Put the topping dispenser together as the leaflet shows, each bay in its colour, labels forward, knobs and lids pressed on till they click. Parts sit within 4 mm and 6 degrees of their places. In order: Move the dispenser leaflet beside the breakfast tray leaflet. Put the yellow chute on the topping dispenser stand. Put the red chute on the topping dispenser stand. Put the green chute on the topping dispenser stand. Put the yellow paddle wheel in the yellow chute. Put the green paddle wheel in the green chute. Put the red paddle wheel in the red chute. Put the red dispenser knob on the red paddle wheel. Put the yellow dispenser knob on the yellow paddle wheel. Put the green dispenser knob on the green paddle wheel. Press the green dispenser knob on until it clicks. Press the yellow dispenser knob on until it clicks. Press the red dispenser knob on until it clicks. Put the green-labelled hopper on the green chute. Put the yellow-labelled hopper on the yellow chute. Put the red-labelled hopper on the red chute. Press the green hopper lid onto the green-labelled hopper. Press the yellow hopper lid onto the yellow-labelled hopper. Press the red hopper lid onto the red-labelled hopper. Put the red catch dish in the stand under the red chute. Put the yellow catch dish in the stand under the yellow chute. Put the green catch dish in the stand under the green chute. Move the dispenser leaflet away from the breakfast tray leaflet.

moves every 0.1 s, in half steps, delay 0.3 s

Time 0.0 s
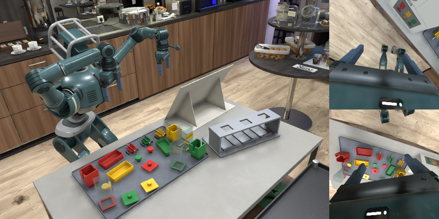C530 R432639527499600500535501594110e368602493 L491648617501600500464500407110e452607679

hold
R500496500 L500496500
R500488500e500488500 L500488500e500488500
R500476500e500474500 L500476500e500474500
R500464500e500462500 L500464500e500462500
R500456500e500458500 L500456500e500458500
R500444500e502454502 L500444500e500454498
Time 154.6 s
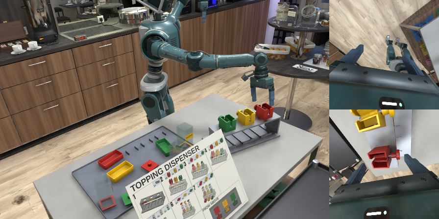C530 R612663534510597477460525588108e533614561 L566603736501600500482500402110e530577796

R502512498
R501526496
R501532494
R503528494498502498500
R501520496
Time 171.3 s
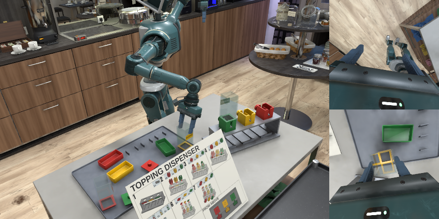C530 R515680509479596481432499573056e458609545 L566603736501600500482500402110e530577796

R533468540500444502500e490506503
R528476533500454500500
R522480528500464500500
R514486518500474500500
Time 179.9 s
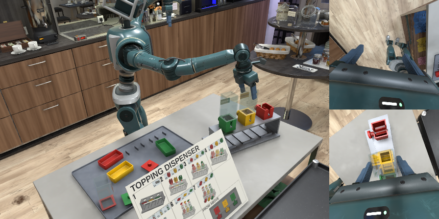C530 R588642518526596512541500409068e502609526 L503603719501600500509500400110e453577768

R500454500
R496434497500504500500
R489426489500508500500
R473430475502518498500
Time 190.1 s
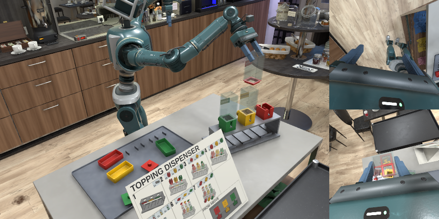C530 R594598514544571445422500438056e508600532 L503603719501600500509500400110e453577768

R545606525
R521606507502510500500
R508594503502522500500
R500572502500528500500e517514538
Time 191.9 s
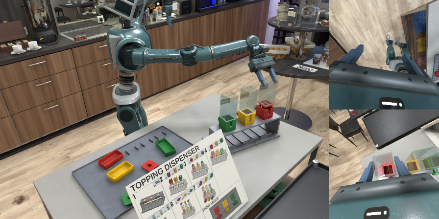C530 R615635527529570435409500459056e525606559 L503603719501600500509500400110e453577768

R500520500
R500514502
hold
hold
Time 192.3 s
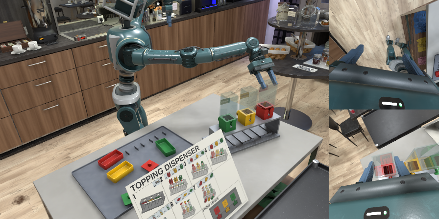C530 R615638527529571435409501459056e525608558 L503603719501600500509500400110e453577768

R500498500
R500498500500500500512
hold
hold
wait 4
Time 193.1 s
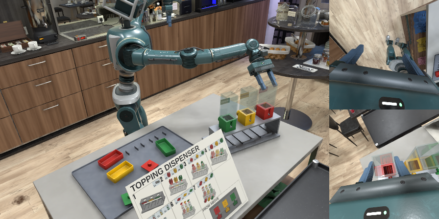C530 R615639527529571435409501459056e524609557 L503603719501600500509500400110e453577768

hold
R500498500
R500478500
R496452497500502500500
R478426489500506500500
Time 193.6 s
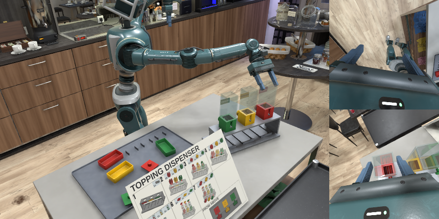C530 R615639527529570435409501459068e525609557 L503603719501600500509500400110e453577768

R457414475502508502497
R432416458504506501500
R413432446506502503500
R399460438508494503500
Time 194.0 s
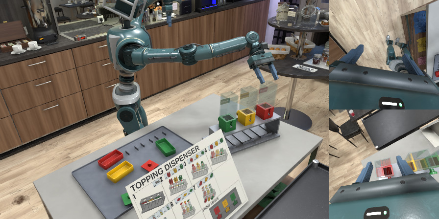C530 R613628526528570435408501462068e524604557 L503603720501600500509500400110e453577768

R393482435508488503495
R389496431509484505500
R389502433509484505500
R387504432509490505500
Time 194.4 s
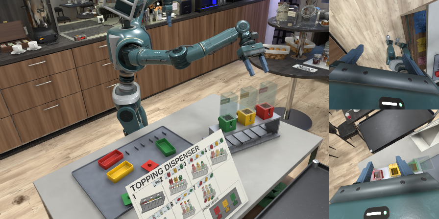C530 R594616514528574438408501460060e513601537 L503603719501600500509500400110e453577768

R387504432507500505495
R385506432509512505500
R385508432509520505500
R385512432509524505500
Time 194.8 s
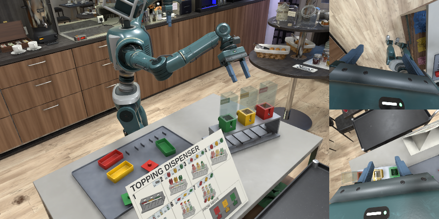C530 R571615500531578445412501453055e491605518 L503603719501600500509500400110e453577768

R385518432509524505495
R387530434508524503500
R391540435506524503500
R394552439506530503500
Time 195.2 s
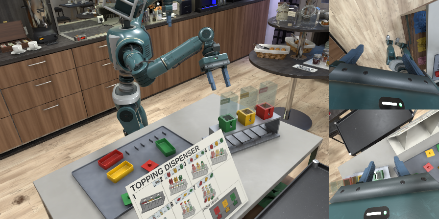C530 R548617486521582446406501465050e472607510 L503603719501600500509500400110e453577768

R396562441508538501496e423512500 Le500498500
R400572444508548501500e438514502
R400578446506558501500
R401580448506562501500
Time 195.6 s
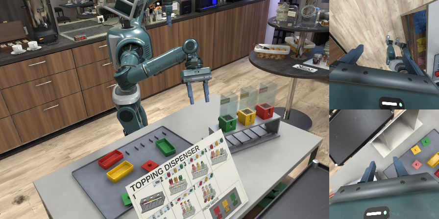C530 R525627472508585447401500484046e453609507 L503603719501600500509500400110e453577768

R403578448506558499496
R405580447506550497500e463508507 Le500498500
R407580449506540497500
R409580449506530497500
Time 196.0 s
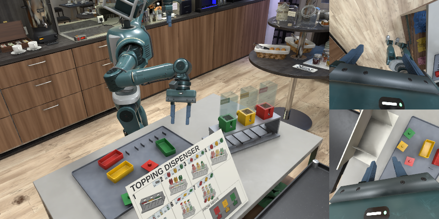C530 R505643461488587453403500525042e442611508 L503603719501600500509500400110e452577768

R409578449506522497496
R409578449506518497500e473512507
R409580449505518495500e480516504
R411580449505518495500e490518503
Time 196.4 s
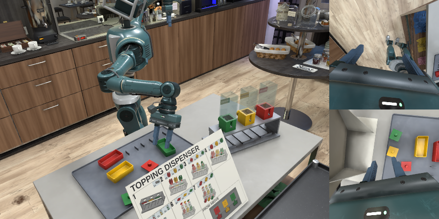C530 R486660450477589461413500550038e434612509 L503603719501600500509500400110e452577768

R413576450505516495497e496518502
R424570455504516498500
R437564464502514498500
R457556475502510498500
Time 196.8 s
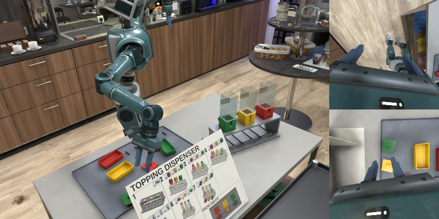C530 R467676439475592469421499561035e430615510 L503603719501600500509500400110e452577768

R472548485
R489532491
R496520497
R498512500
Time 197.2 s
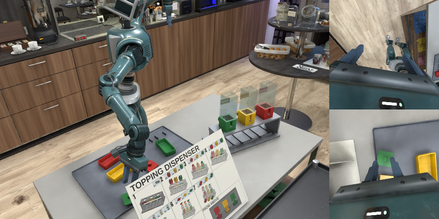C530 R455690432474593473427499568035e433618510 L503603719501600500509500400110e452577768

R498508500
hold
R502502500
hold
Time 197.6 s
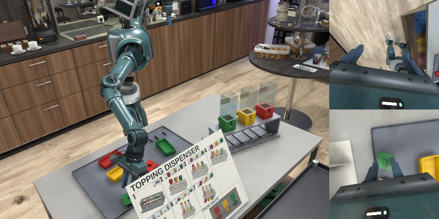C530 R454694431474593473426499568035e435620509 L503603719501600500509500400110e452577768

hold
R500500500
hold
R500502500500502500500
R502516498
R504528498
R504532498
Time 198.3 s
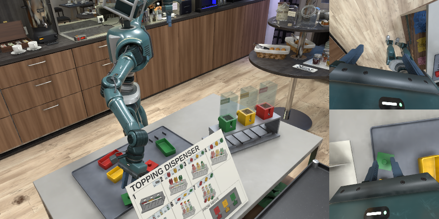C530 R454694431474593473426499568035e435620509 L503603719501600500509500400110e452577768

R502530498
R500522500
R500512500
hold
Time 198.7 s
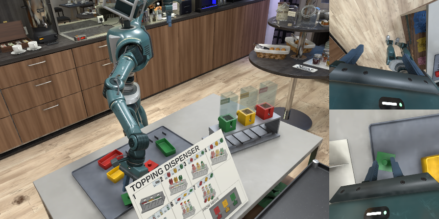C530 R455699431474593473427499568035e438622509 L503603719501600500509500400110e452577768

R500502500
hold
R500500500500502502465
R500500500
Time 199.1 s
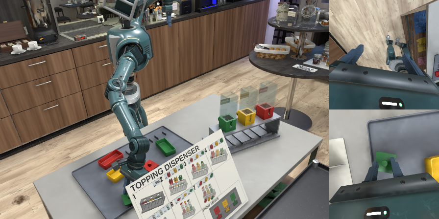C530 R455702430474593473427499568035e440623509 L503603719501600500509500400110e452577768

R500500500500500500500
hold
hold
hold
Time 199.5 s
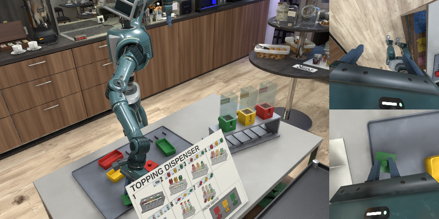C530 R455702430473593474428499569020e441623509 L503603719501600500509500400110e452577768

hold
hold
R502478502e488494501
R504452503500498500500e474484501
R515434506500494500500
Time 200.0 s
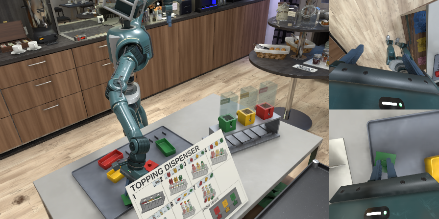C530 R455702430474593473427499569015e440623509 L503603719501600500509500400110e452577768

R534428512500488500500
R563428522500478500500
R589432531500470500500e486482502
R603434537500464500500e496488500
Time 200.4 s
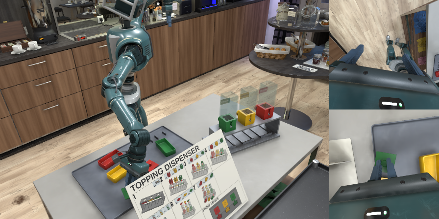C530 R457692431475593473425499567015e436620509 L503603719501600500509500400110e452577768

R610436539500462500500e510490497
R612438540500462500500e521486493
R610440541502462500500e531492492
R612438540502460500500e539494491
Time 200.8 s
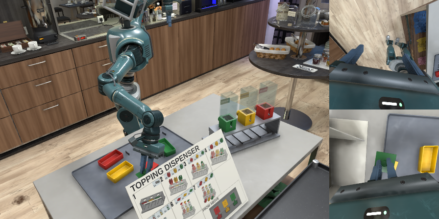C530 R475678438481593467412500548015e433616510 L503603719501600500509500400110e452577768

R612436542500460500500e541494493
R609438547500462500500
R607436551500462500500
R602438558500460500500
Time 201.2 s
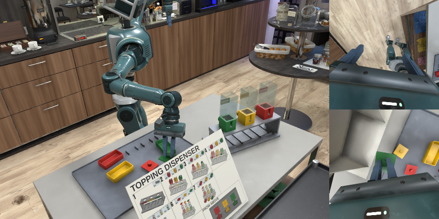C530 R498664447491593464402499522015e438614508 L503603719501600500509500400110e452577768

R599436564500460500500
R592436573500460500500
R587436580502462500500
R583438584502462500500
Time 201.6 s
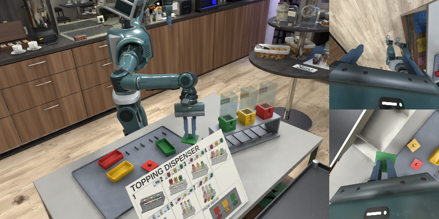C530 R519651459501593462400499494015e448612507 L503603719501600500509500400110e452577768

R583438584502462498500
R581438587500460498500
R581438587500460500500
R581438587500462500500
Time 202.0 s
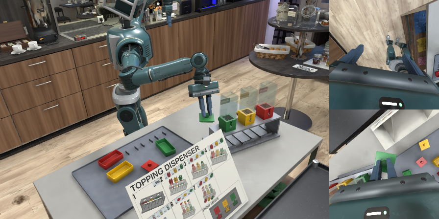C530 R537638476512593465406499466015e459610507 L503603719501600500509500400110e452577768

R579440585500464500500e571472521
R572456578500466500500e559472521
R561476567500470498500
R540510543502480498500
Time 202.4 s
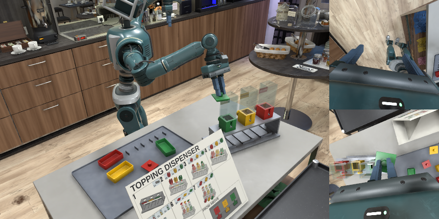C530 R554625494521593469419499442015e472607510 L503603719501600500509500400110e452577768

R521534522502490500500
R507536505500496500500
R502524502
R500512500
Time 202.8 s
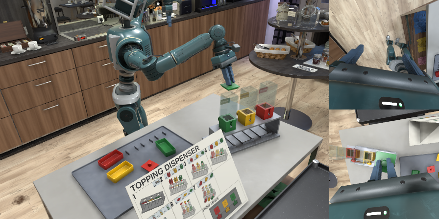C530 R564622506527593474431500428015e482603513 L503603720501600500509500400110e452577768

R500508500
hold
hold
hold
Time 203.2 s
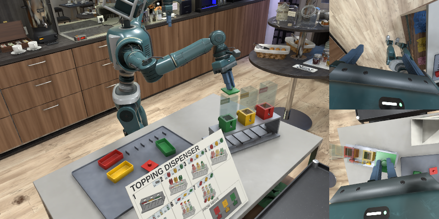C530 R565627506527593474432500427015e481604513 L503603719501600500509500400110e452577768

R498506502
R498512502
R498516500
R498516500
R500516500
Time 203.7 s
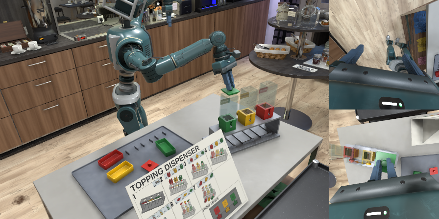C530 R565628506527593474432500427015e480605513 L503603719501600500509500400110e452577768

R500514502
R500510500
R500504500
hold
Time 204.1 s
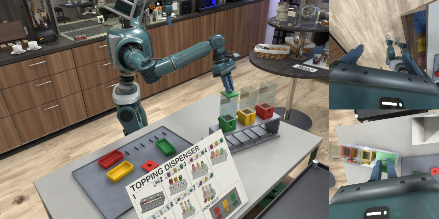C530 R564631507527593474432500427015e479606512 L503603719501600500509500400110e452577768

hold
R502510500
R502518498
R504524498
R503530496
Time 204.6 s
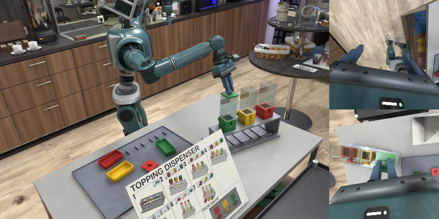C530 R564632507528593474432500427016e479606512 L503603719501600500509500400110e452577768

R503532496
hold
hold
R504518498
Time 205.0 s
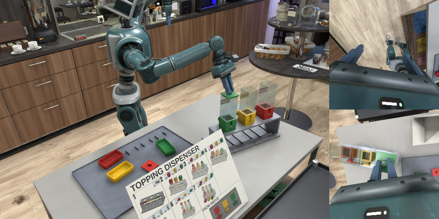C530 R564632507529592473432500427016e479606512 L502603720501600500509500400110e452577768

R502510500
R502504500
R500502500502500504514
hold
R500500500
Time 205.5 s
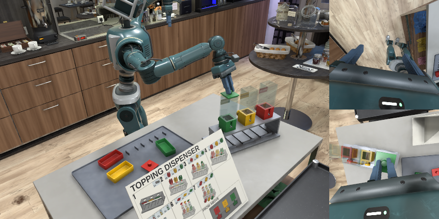C530 R565632507528592474432500427016e479606512 L503603719501600500509500400110e452577768

hold
R500494500
R498478500500502500500
R494460497500506500500
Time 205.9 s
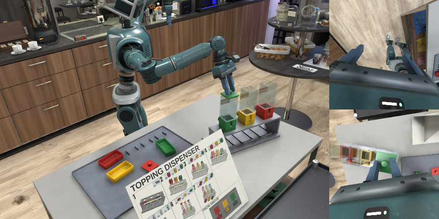C530 R565632507527593474432499427030e479606512 L503603719501600500509500400110e452577768

R473462481500520500500
R449480462500536500500
R425518447498550500500
R412550441498560500500
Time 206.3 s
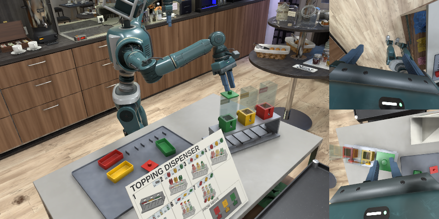C530 R564627506526593474429500429030e480605513 L503603719501600500509500400110e452577768

R405568437500564500500
R403570438500566500500
R403570438500566500500
R403568438500566500500
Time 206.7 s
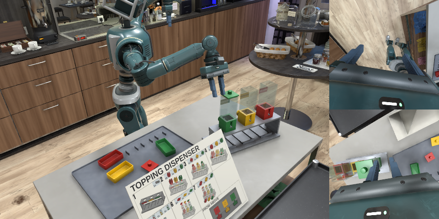C530 R548632495515593465408499460030e472607510 L503603719501600500509500400110e452577768

R404568440500564502500e445510495
R406568441500564502503e451512498
R406568443500566500500e458512501 Le500502500
R404568442500566500500
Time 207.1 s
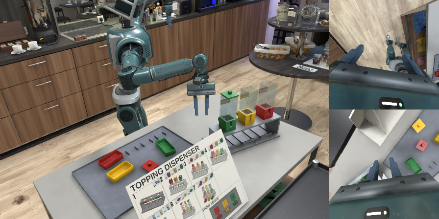C530 R528646482497593463400500506030e457610507 L503603719501600500509500400110e452577768

R404568442500566500500
R406568443500564500500
R406568445500564500500
R406568445500564500500
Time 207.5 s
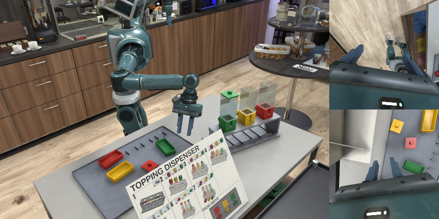C530 R509661469480593468414499551033e448612507 L503603719501600500509500400110e453577768

R409566447500564500500e502508500 Le500500502
R413564448500562500500e514508498
R426560455500554500500e524508501
R437554462498544500500
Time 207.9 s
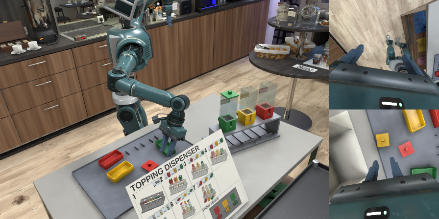C530 R489675457468593481446499584033e444612507 L503603719501600500509500400110e453577768

R458546473498530500500
R476540485498518500500
R491530493
R498520496
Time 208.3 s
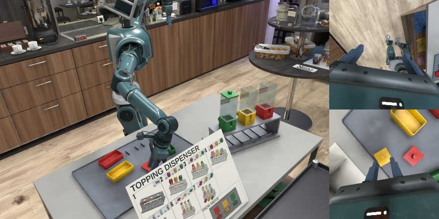C530 R475687448463593494481499598033e448613507 L503603719501600500509500400110e453577768

R500512498500500500500
R500506500
R500504500
hold
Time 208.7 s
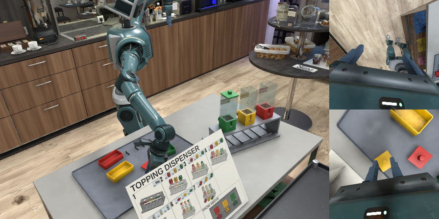C530 R473693447463593496486499599033e454614507 L503603719501600500509500400110e453577768

hold
hold
R500516500
R502530500498500498500
R502534500
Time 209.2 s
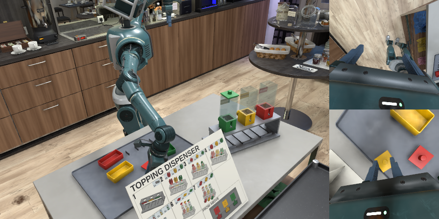C530 R472694447463593496486499599033e455614507 L503603719501600500509500400110e453577768

R500530500
R500520500
R502512498
hold
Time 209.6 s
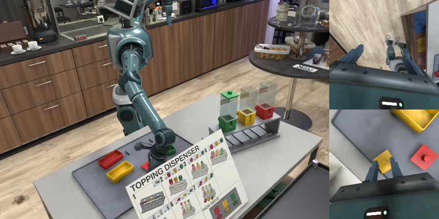C530 R473699447463593495486500599033e458614507 L503603719501600500509500400110e453577768

R500502500
hold
R500500500500500500467
hold
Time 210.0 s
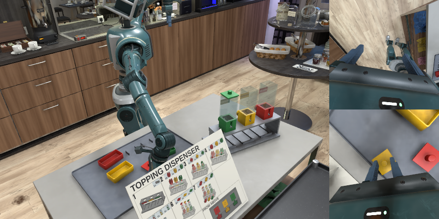C530 R473702447463593495487500599033e462614508 L503603719501600500509500400110e453577768

hold
hold
hold
hold
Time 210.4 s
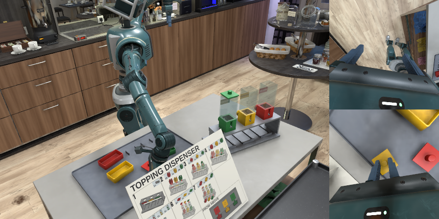C530 R473702447463593495487500599018e462614508 L503603719501600500509500400110e453577768

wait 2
R503480506502498500500
R511460511502494500500
R535450526502484500500
R562448541500472500500
